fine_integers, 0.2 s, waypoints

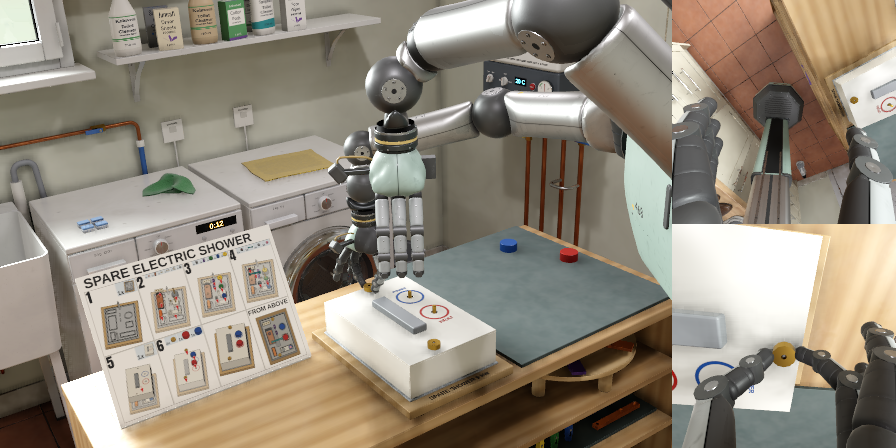R 551 -533 120, 0 0 -100, 71 -71 0, 20, tips 0 -20 144, 23 82 143, 0 18 146, -23 83 143. L 483 -29 440, 0 0 -100, 0 -100 0, 126, tips 0 76 145, 23 -74 147, 0 -74 147, -23 -74 147. Base. Camera 494 999 903, 7 -92 -38, -100 -5 -6
55095,-53305,11966,29014,12035,16,2010,0,-1961,14440,2303,8195,14333,0,1819,14610,-2303,8302,14298,48348,-2904,43957,-31396,0,31,12610,0,7574,14486,2303,-7406,14654,0,-7406,14654,-2303,-7406,14654,0,0,0

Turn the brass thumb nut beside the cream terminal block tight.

55058,-53271,11835,30803,6198,-25,2382,0,-2212,14438,2303,8210,14315,0,2001,14596,-2303,8670,14072,48302,-2875,43970,-31407,-2,14,12610,0,7575,14485,2303,-7409,14653,0,-7408,14653,-2303,-7408,14653,-25,-17,1
